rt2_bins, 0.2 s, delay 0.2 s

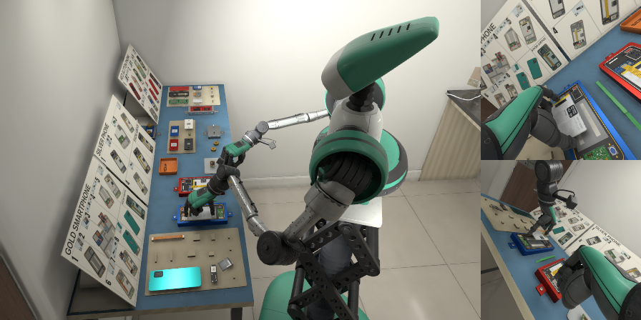R 437 -145 924, 26 35 -90, 55 71 44, 0, tips 21 44 80, 17 47 124, 6 44 74, -10 40 66, -22 39 59. L 480 82 896, 0 0 -100, -93 -37 0, 56, tips 16 1 125, 15 -94 126, 6 -45 63, -10 -42 56, -22 -42 51. Base. Camera 88 1031 1941, 19 -76 -62, -97 -26 2

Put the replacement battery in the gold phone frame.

0 128 128 128 128 128 128 255 128 128 128 128 128 128 128 128 128 128 128 128 128 128 128 127 125 124 128 128 128 148 128 128 128 128 128 128 128 128 128 128 128 128 128 128 128 128 128 128
